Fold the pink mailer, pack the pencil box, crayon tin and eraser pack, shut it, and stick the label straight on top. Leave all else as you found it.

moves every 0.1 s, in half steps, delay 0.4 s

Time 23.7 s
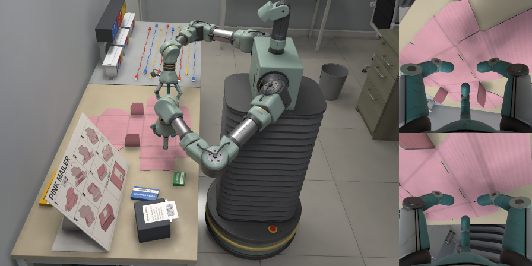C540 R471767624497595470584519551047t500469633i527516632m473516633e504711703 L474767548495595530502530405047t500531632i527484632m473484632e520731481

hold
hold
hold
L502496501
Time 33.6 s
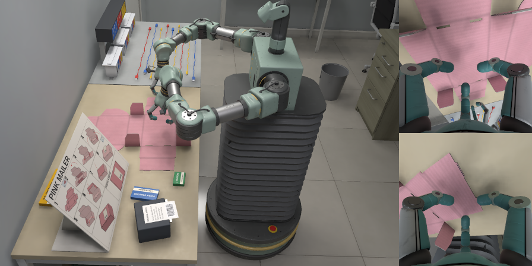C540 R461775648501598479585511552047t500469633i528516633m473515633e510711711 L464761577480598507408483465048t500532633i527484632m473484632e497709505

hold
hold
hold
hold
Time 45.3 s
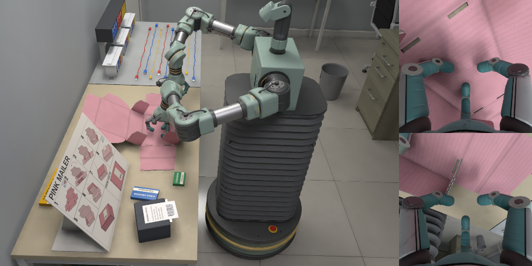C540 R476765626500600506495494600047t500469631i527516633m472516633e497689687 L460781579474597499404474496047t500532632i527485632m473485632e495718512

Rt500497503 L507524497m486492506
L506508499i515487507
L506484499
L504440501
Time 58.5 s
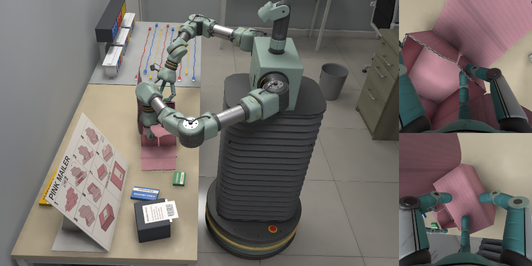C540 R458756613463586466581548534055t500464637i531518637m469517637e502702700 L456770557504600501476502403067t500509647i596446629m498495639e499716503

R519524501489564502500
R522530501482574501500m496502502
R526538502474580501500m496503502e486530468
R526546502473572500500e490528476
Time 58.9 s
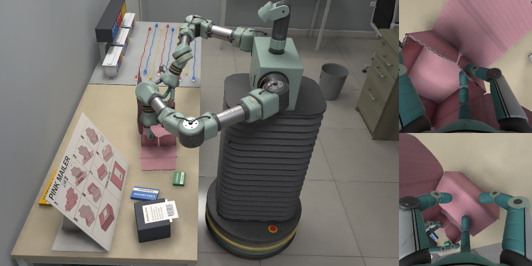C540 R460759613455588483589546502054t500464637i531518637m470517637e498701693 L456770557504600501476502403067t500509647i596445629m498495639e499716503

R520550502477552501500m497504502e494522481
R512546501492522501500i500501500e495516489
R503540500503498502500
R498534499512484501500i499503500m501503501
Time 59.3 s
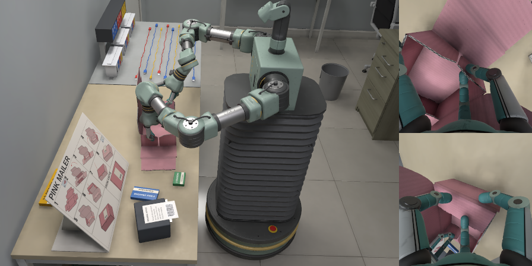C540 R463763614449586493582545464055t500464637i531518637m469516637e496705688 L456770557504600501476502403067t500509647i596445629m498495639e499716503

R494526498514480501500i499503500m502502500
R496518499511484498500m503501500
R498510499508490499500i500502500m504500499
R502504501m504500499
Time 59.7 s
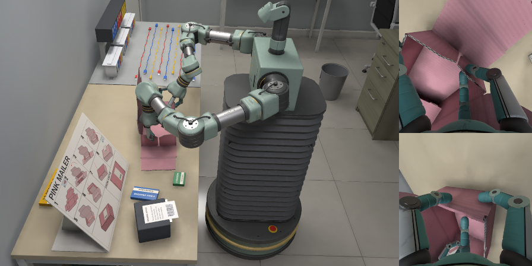C540 R465770614447585495572542444058t500464637i532516637m465518638e495707685 L456770557504600501476502403067t500509646i596445629m498495639e499717503

Rm505500499
Ri500499500
Ri500499500
Rm505499499
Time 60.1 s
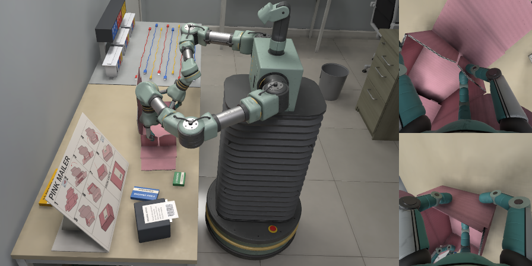C540 R464773613447585496577545454058t500464637i531519637m466520638e495708684 L456770557504600501476502403068t500509646i596445629m498495639e499717503

hold
R500500503t500504496i495497496m502499500
R499500504497500500500m501499500
R500502507m500499500
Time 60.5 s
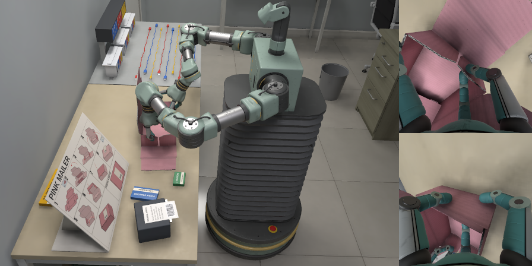C540 R464774613448585496577545455057t500464637i531518637m467520638e495707684 L456770557504600501476502403068t500509646i596445629m498495639e499717503

Ri497498498
R499502504497500500500t500501499i497498499
R499502504i495497500
R499502504497502500500t500502500
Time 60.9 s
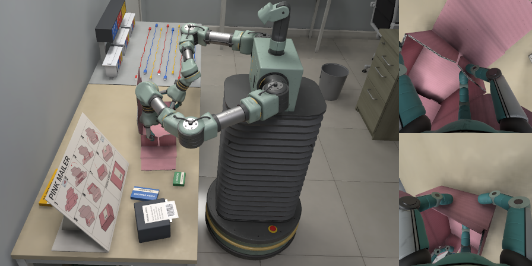C540 R464774614448585496577545455052t500467634i528516634m468519638e495708684 L456770557504600501476502403068t500509646i596445629m498495639e499717503

R501502506497502500500t500502500i495497500
Rt500502500i495497500
R499502504497500500500i495497500
R499500504t500501500i495497500
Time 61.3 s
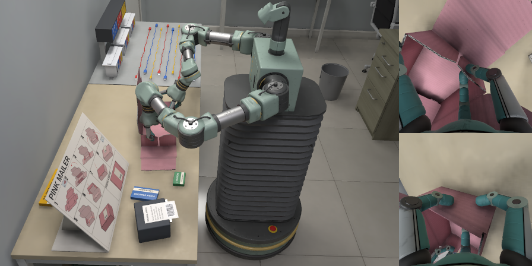C540 R464774614448585494577545454049t500469632i524514633m467519638e496709686 L456770557504600501476502403068t500509646i596445629m498495639e499717503

R499502504497500500500t500501500i495497499
Rt500496501i495497499
R499502504496502499500i495498500
Ri495498500
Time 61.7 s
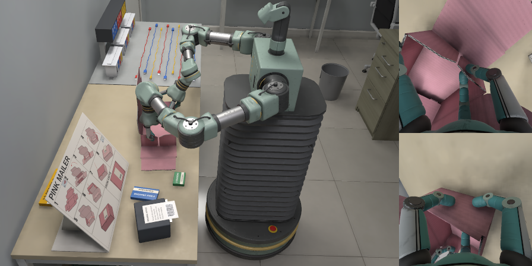C540 R464775615447585494577544453044t500471633i519511633m467520638e496710687 L456770557504600501476502403068t500509646i596445629m498495639e499717503

R499502504i495498500
Ri494498499
R499502504498500499500i494497499
R499500504497500500500i494497499
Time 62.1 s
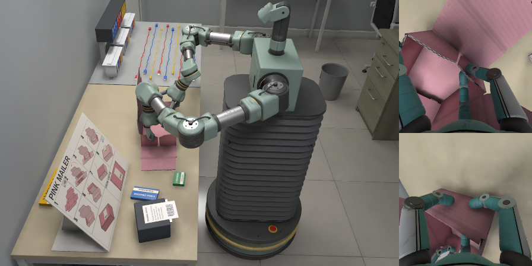C540 R464775615447585492577543453042t500468633i515508633m466520638e497711688 L456770557504600501476502403068t500509646i596445629m498495639e499717503

R499502504i494497499
R500500503497500500500t500501500i498500499m503498500
Rt500507497i492496493m513492496
Rt500514494i485492486m523487490
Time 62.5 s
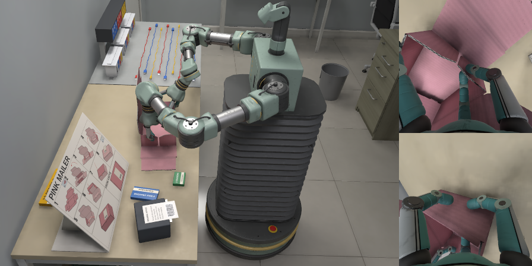C540 R464776616448585492577542452039t500467634i510505634m466520638e497711689 L456770557504600501476502403068t500509646i596445629m498495639e499717503

Rt500517491i481490480m529483484
Rt500511495i483494484
Rt500508497i482496487m524488480
Rt500503501i487499493m518492485 Lt500497500i497502503
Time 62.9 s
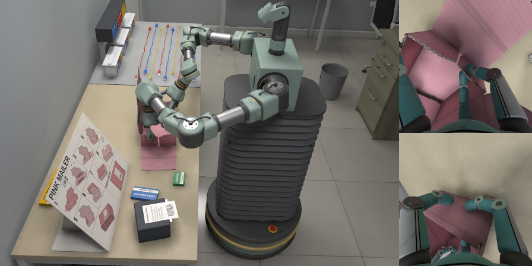C540 R464776616448585490577542451034t500469633i507503632m467519638e498712691 L456770557504600501476502403068t500509646i596445629m498495639e499717503

Rt500499502i491501497m512495489 Lt500495499i495502505
Rt500495503i496504500m505499494 Lt500492498i493503507
Rt500492504i500506503m501501498 Lt500488494i491505508
Rt500495502i499506502m502500498 Lt500485491
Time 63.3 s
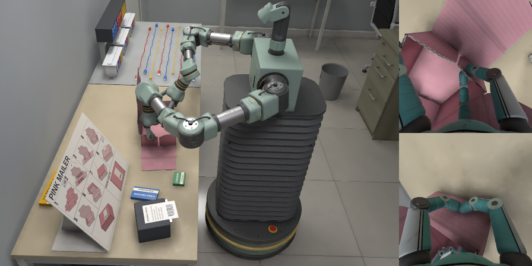C540 R463776616448585490576541451019t500482627i502495626m474513636e498713691 L456770557505600501476502403068t500509646i596445629m498495639e499717503

Rt500504498i491501495m511494494 Lt500485491i493505507
Rt500512493i483495485m519489487
Rt500513493i481494483m522488485
Rt500511496i480494485m523488486
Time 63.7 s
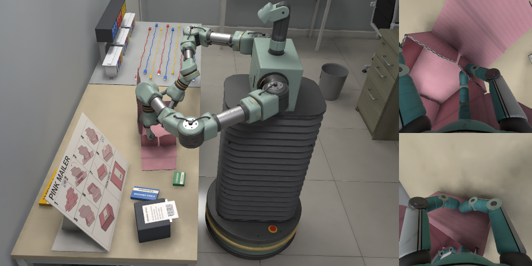C540 R463776617448585490576541451022t500478630i502495629m474514633e498712691 L456770557504600501476502403068t500510648i596444629m499495639e499717503

Rt500506499i485497492m518492491
Rt500502501i490501496m512495494
Rt500497502i495504499m506498497
Rt500495502i498506501m503500498
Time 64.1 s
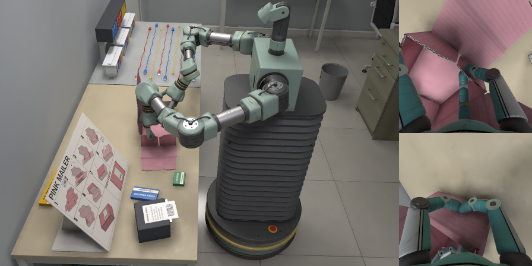C540 R464776617448585490576541451018t500482627i500494627m476512631e498712691 L456770557504600501476502403068t500508647i597444628m498494639e499717503

Lt500509498i502499498m492495501
Rt500499500i495504499m506497497 Li503498497m493496500
Rt500508496i487498490m515491491 Lt500510498i503498496m493496499
Rt500514492i481494482m523487484 Lt500512499i501499498m493496499
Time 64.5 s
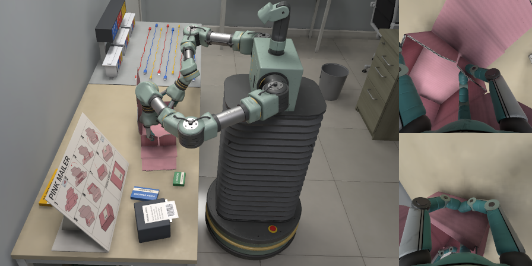C540 R463776617448585490576541450018t500482630i500494630m476512633e498712691 L456770557504600501476502403068t500508647i596444628m498494639e499717503

Ri481494481m523487483 Lt500516502i499500501m490494502
Rt500508496i486497488m520490487 Li499501502m489493504
Rt500503499i491501494m514494492 Li497502503m488493504
R503498500t500499501i495504499m509497496 Li495503505m490494502
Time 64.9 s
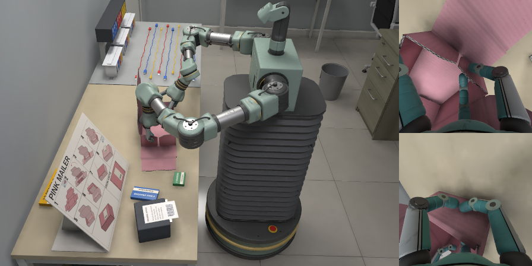C540 R463776616448585490577541451019t500480630i500495630m476513633e498712691 L456771557504600501476502403080t500517645i599443625m492491639e499717503

Rt500495503i500507502m504500499 Li495503505
Li494503505
Li496502504
Rt500505497i491500494m511493493 Li498500502
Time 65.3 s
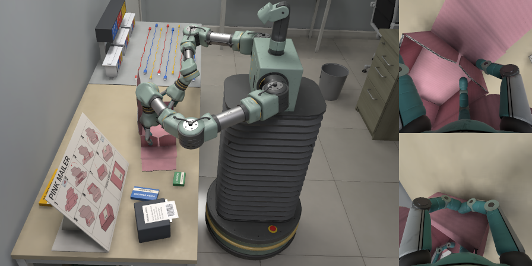C540 R463776616448585490576541451016t500484629i498494628m477511633e498712691 L456770557504600501476502403098t500532646i599443626m481484642e499717503

Rt500512493i484495486m519488486 Li498500502
Rt500514491i480493481m523485482 Li498499502
Rt500509495i484496486m520489486 Li500499500
Rt500504498i489499492m515492491 Li501498498
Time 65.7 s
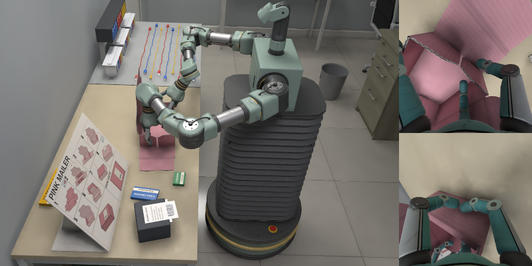C540 R463776616448585490577541451018t500479632i501497631m477515634e498712691 L456770557504600501476502403100t500532647i595446630m474480642e499717503

Rt500500501i494502497m510496494 Li502498497
Rt500495502i499505501m504499498 Li503499496
Rt500495502i500506502m502500498 Li504499495
Rm503499498
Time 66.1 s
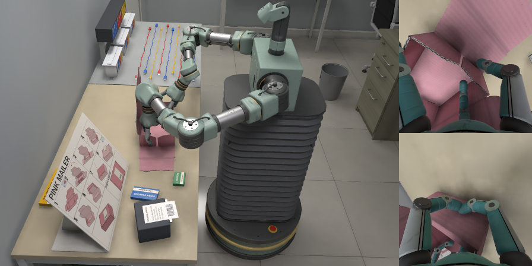C540 R463776616448585490576541451013t500485629i498495628m479511632e498712691 L456770557504600501476502403102t500532647i596444628m474480642e499717503

Rt500503498i493501496m509494494 Li505499495
Rt500511494i485496488m518489488
Rt500515491i481493482m523486482 Li503499497
Rt500509495i484496486m519489486 L503484500t500505494i464520522m494502495
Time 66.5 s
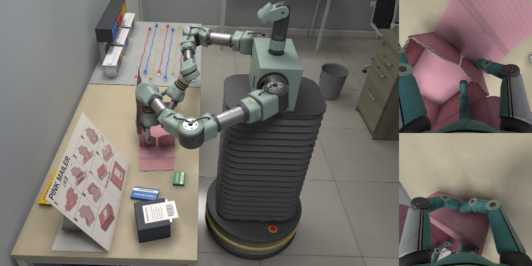C540 R463776616448585490576541451016t500480631i500496629m478513633e498712691 L456770557504600501476502403103t500532647i597444627m474480642e499717503

Rt500504498i490499492m514493491 L503462500t500501490i460522523
Rt500499501i495502498m509496495 L502442501t500499487i475513517m496502495
Rt500495503i500506502m504500498 L500432503498502503500t500499493m501502494
Rt500494503i500506503m503500499 L501430513495506506500t500500498m503502495
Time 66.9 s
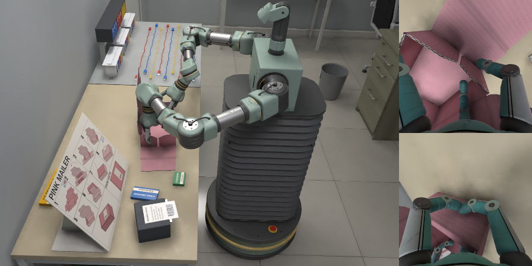C540 R463776616448585490577541451013t500485628i497495628m480511632e498712691 L456771557504600501476502403105t500532647i601443624m474480642e499717503

Rt500496502 L501434526492514511500t500501501
Rt500505497i492500495m511494493 L501448543490520517500t500501501
Rt500513492i485495486m519488486 L499464556488526521500t500501501
Rt500515491i482493482m522487482 L499478566488526521500t500501502
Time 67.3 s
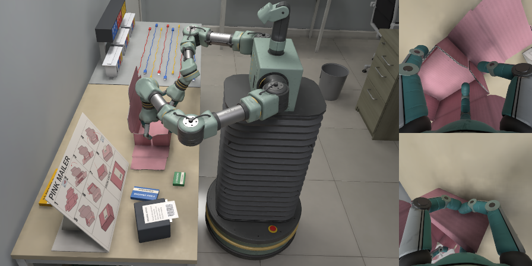C540 R463776616448585490576541451014t500482630i499496629m479511633e498712691 L456764557504600501476501403083t500533634i571459646m470483636e499713503

Rt500508495i485496486m518490486 L497490569488522516500t500499505i490506504m506503498
Rt500504498i490499493m513493492 L495494571491516513500t500504504i497502500m500500501
Rt500499501i495502498m508496496 L494498572494510508500t500500499i491505500m499499501
Rt500495503i500506502m502499499 L494500572496506505500i494503498
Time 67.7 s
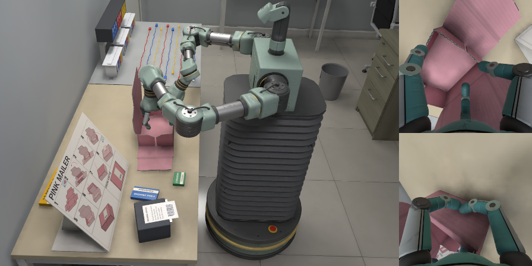C540 R464776616448585490577541451012t500484629i498496628m481511632e498712691 L455755562495600496467494406083t500534635i571459646m473484632e496705506

Rt500494502i501506502m500500499 L494502570i492504499m499499500
Rt500496501 L494502570i492505499
Rt500505497i493500495m509493494 L494502570i491505500
Rt500513493i485495487m517488488 L493502571t500501501i490506500
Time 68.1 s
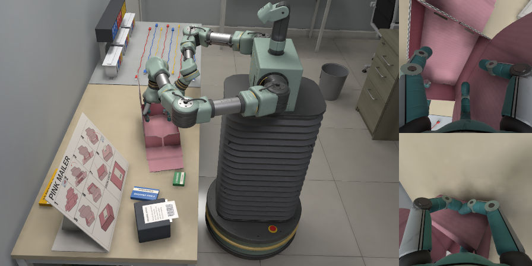C540 R463776616448585490577541451012t500484630i497496628m482511632e498712691 L454754575486599491457485411076t500536638i563464648m474485633e492703519

Rt500515491i483493482m520486484 L493502571t500505505i490506500
Rt500509495i486496487m517490487 L494504570i490506500
Rt500503498i490499493m513493492 L494506570i490506499
Rt500499501i495502498m508496496 L496514564i490506495
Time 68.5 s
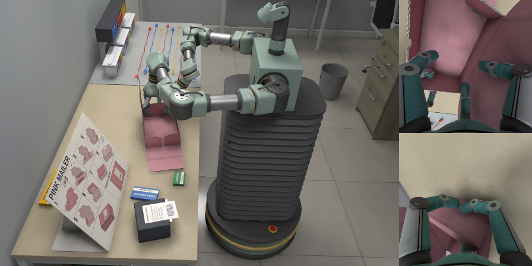C540 R463776616448585490577541451014t500480631i499498629m481513632e498712691 L453754585485598490457485411069t500534636i554469647m473484633e489703527

Rt500495502i500505501m502499499 L496526556i489506491
Rt500494502i501506502m501500499 L498528540t500499499i489506489m501501499
Rt500496502m501499499 L500522524t500488495i489506499m509506495
Rt500504498i493500495m509494494 L500510510t500498497i500500498m499500500e500504510
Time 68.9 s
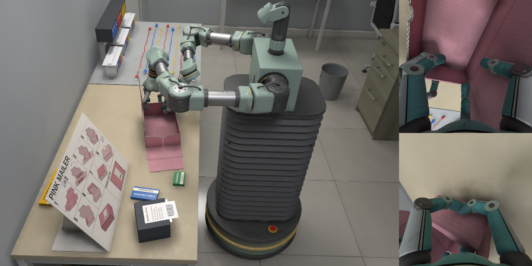C540 R463776616448585490577541451011t500485629i497496628m482510631e498712691 L451755597486598490457485411063t500539641i542476647m473484633e488703538

Rt500512493i486495487m517488488 Lt500497494i499500495e499498504
Rt500515491i483493483m520487484 Lt500500495i502499495
Rt500509494i485496487m517490487 Lt500496497i499500500m502501500
Rt500504498i490499493m513493492 Lt500491497i490506497m511506494
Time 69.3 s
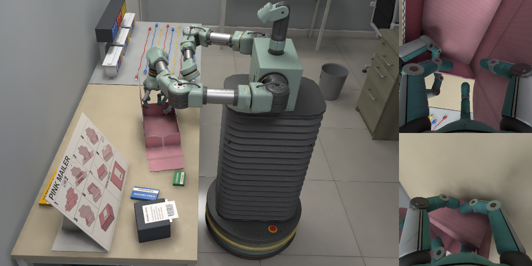C540 R463776617448585490577541451015t500479631i499498629m481513632e498712691 L450760605486598490457485411049t500536640i528484637m475486631e488706547

Rt500499501i495502498m508496496 Lt500499499i500500498m499499500
Rt500495502i500506501m502499499 Li502499498
Rt500495502i501506502m501500499
L504496498t500502500
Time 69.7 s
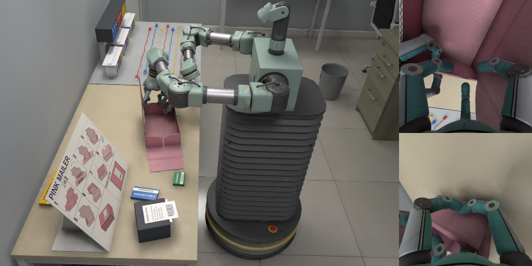C540 R463776616448585490577541451011t500485628i497495628m482510631e498712691 L450760605485598490457485411047t500532633i528484634m473485632e488705547

Rt500504497i493500495m509494494 L504496495
Rt500512493i485495487m516488488
Rt500514491i483493483m520487484
Rt500509495i485496487m517490487
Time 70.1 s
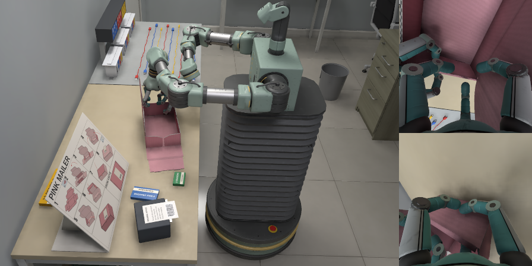C540 R463776616448585490577541451013t500481631i499497629m481512632e498712691 L450760605485598490457485411045t500531632i527485632m474485632e488705547

Rt500504498i490499493m513493492
Rt500499501i495502498m508496496
Rt500495503i500506502m502499499
Rt500494503i501506503m500499500
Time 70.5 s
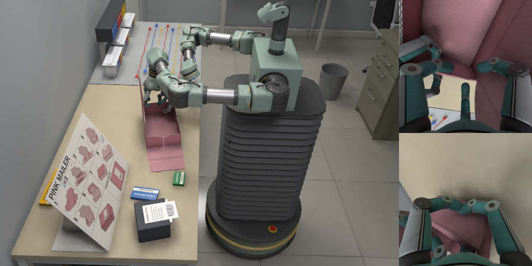C540 R463776616448585490577541451011t500485628i497495627m482510631e498712691 L450760605485598490457485411047t500531632i527484632m473484632e488705546

Ri501506502
Rt500505497i492500494m510493494
Rt500513492i485494486m518488487
Rt500515490i483493482m520487483
Rt500508495i486496487m517490487
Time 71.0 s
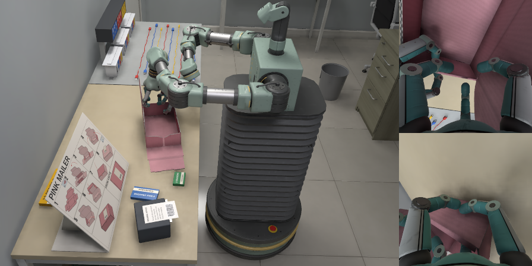C540 R463776616448585490577541451014t500480632i499498630m481512632e498712691 L450760605485598490457485411047t500531632i527484632m473484632e488705546

Rt500503498i490500493m512493492
Rt500499501i495503498m507496496
Rt500495502i500506502m502500499
Rt500495502i501507502m501500499
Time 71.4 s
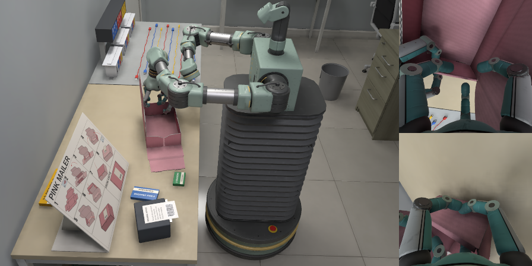C540 R463776616448585490577541451011t500485629i498495628m482510631e498712691 L450760605485598490457485411047t500531632i527484632m473484632e488705546

Rt500497501i499505501
Rt500506497i491499493m510492493
Rt500513492i484494485m518488486
Rt500514491i483493482m520487484
Rt500508496i486496488m517491488
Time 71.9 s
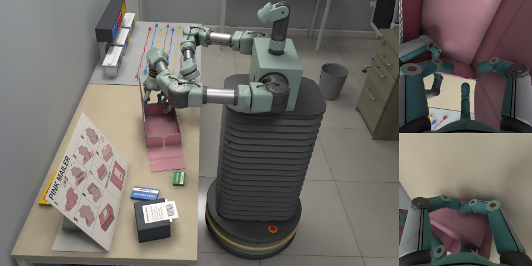C540 R463776617448585490577541451013t500481631i499498630m482512632e498712691 L450760605485598490457485411047t500531632i527484632m473484632e488705546

Rt500503498i491500493m512494492
Rt500498501i495503498m507497497
Rt500494502i500506502m501500499
Rt500495502i501506502m501500499
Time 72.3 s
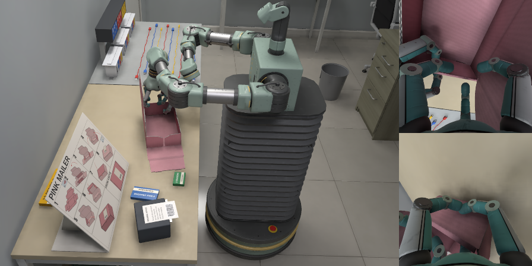C540 R463776616448585490577541451011t500486628i498496628m482510631e498712691 L450760605485598490457485411047t500531632i527484632m473484632e488705546

Rt500497501i499505501m502498499
Rt500506497i491498493m511492493
Rt500513492i484494485m518488486
Rt500514491i483493482m520487484
Rt500509494i485496485m518489486
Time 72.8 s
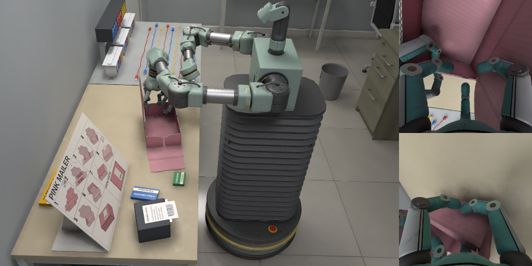C540 R463776617448585490577541451013t500481631i499498629m481512632e498712691 L450760605485598490457485411047t500531632i527484632m473484632e488705546

Rt500504498i489499492m514492491 L501498498502496501500
Rt500500501i494502497m509495495 L498498496502484501500
Rt500496502i499505501m503498498 L496502495500478500500
R503500500t500494503i501507503m500499500 L498512496500480500500
